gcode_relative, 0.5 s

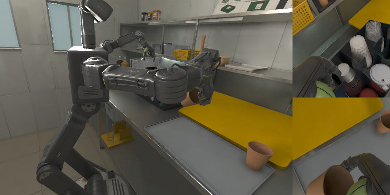R 519 -238 253, -21 64 -73, 62 -49 -61, 81, tips 15 1 124, 23 98 126, 6 96 125, -10 41 62, -22 39 57. L 503 422 343, -12 -23 -97, -98 16 9, 49, tips 15 -3 125, 15 -90 125, 6 -43 74, -10 -40 66, -21 -39 59. Base. Camera 23 -849 512, 33 87 -36, 94 -33 6

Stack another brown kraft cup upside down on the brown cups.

T1 G91 G1 X-15.2 Y68.5 Z14.1 A15.2 B7.1 C-9.9 S66.1
T2 G91 G1 X14.9 Y-74.8 Z12.8 A-17.8 B9.7 C2.2 S48.9
